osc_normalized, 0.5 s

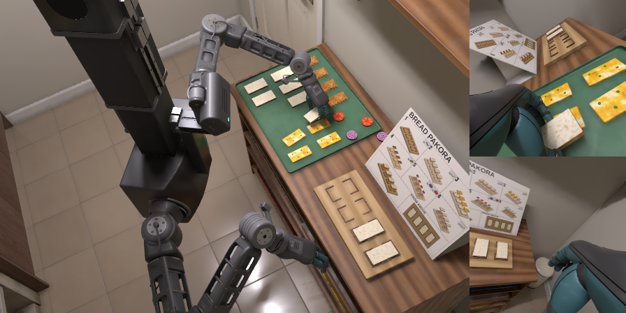R 451 -251 1134, 0 0 -100, 100 0 0, 96, tips 15 -12 123, 21 106 124, 4 106 125, -13 107 122. L 404 455 855, 0 0 -100, -75 66 -1, 41, tips 16 -17 124, 23 -74 126, 6 -74 125, -10 -41 58. Base. Camera 541 -691 2404, -23 49 -84, 97 21 -14

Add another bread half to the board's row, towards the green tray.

[0.000, 0.000, 0.000, 0.000, 0.000, 0.000, -1.00, 0.000, 0.000, 0.000, 0.000, 0.000, 0.000, 0.000, 0.000, 0.000, 0.000, 0.000, 0.000, 0.311, -0.665, 0.086, 0.006, -0.007, -0.112, 0.15, -0.001, 0.023, 0.003, 0.000, -0.018, -0.005, 0.004, -0.006, 0.003, 0.000, 0.001, 0.027, 0.000, 0.000, 0.000]
